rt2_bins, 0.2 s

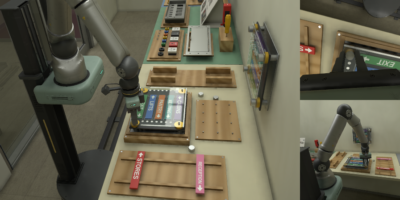R 379 -254 75, 0 0 -100, -32 95 0, 24. Base. Camera 608 -1093 786, -15 79 -59, 99 14 -7

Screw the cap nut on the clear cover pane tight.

0 128 128 128 127 129 125 255 128 128 128
